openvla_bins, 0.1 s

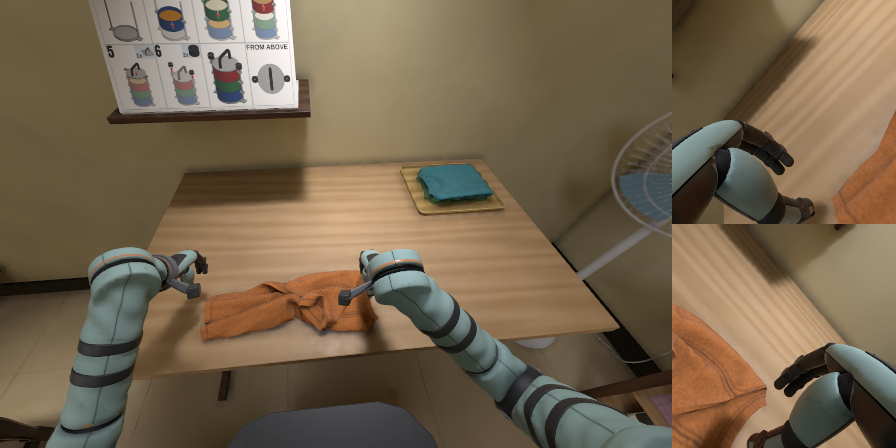R 68 123 560, 0 66 75, -8 -75 66, 47, tips 13 6 105, 18 63 106, 4 66 105. L -306 124 567, -1 66 75, 9 75 -66, 35, tips 13 -15 105, 17 -62 105, 4 -63 105. Base. Head -5 42. Camera 1384, 1 -67 -75

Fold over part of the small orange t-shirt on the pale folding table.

121 132 126 128 128 128 107 128 131 128 128 127 128 128 128 128 136 127 131 128 128 128 100 128 128 128 128 128 128 128 128 128 128 128 128 128 128
